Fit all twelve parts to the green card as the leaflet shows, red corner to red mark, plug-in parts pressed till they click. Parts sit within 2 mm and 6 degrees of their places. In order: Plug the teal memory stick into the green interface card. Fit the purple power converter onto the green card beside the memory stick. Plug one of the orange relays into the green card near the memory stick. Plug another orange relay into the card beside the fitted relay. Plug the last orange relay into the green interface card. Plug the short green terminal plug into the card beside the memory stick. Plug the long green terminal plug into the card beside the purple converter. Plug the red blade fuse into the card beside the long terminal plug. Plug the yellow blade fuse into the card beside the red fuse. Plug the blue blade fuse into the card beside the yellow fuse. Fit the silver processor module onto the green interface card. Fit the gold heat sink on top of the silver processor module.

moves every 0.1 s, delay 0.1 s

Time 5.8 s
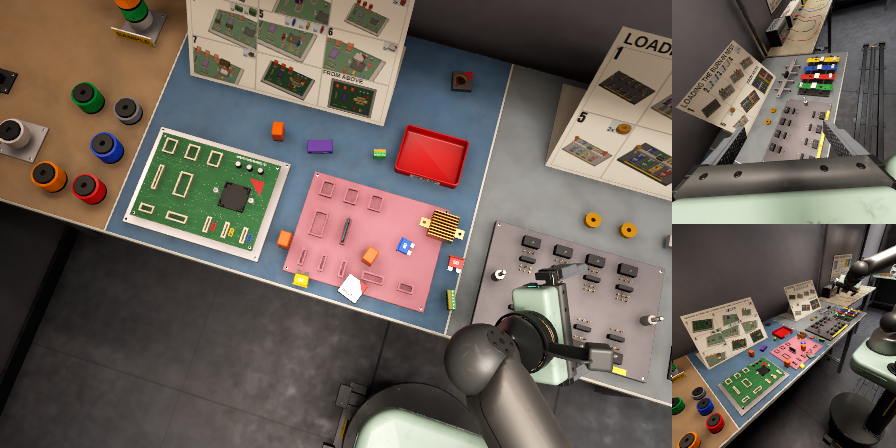C575 R583683268576560527513526404110e568617172

hold
B500505500
B500517500
B499527500
B499527500
B500515500
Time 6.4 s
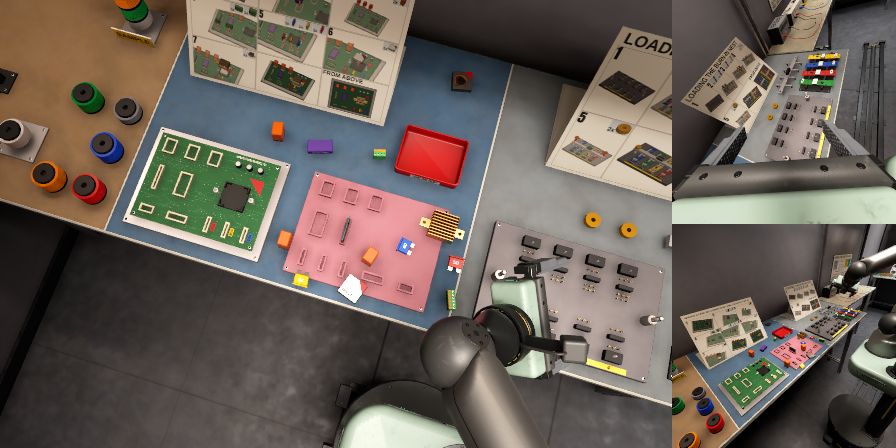C575 R575683270576560527513526404110e561617174

hold
hold
hold
hold
hold
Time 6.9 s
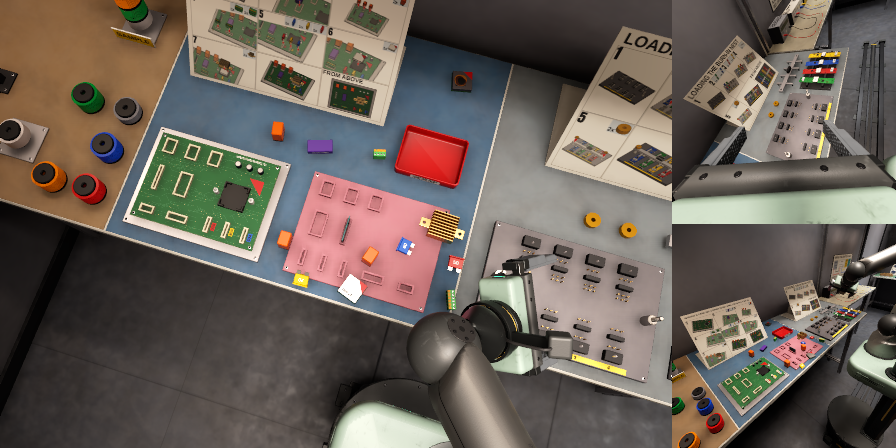C575 R573683271576560527513526404110e558617175

R487491509498494500500
R473484518496489501500
R463488525496487501500
R457496529496487500460
R454499531496487500460
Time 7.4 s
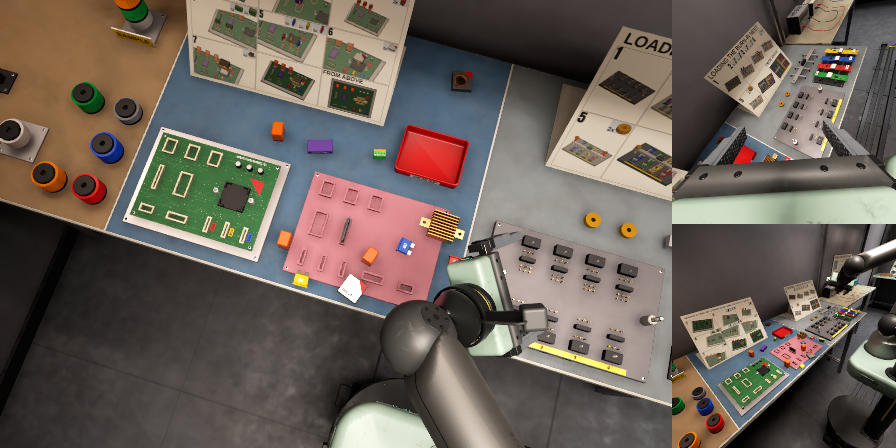C575 R560678279570562535528521406110e557616179

R454500531496486500460
R455501530497486500460
R454503530497486500460
R455509529498487499460
R457516528498487499484
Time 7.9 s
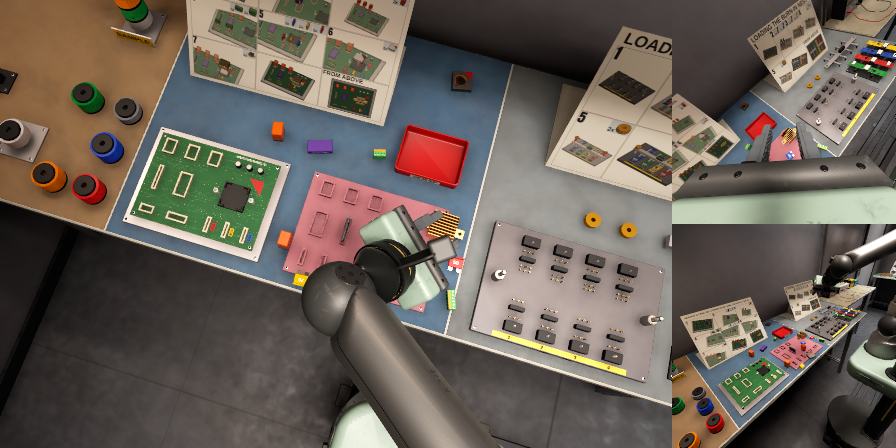C575 R534679296560564547551515415025e550613196

R460525527498486499500
R465532524499486499500
R470540520499486499500
R475545516499486499500
R481548512499486498500
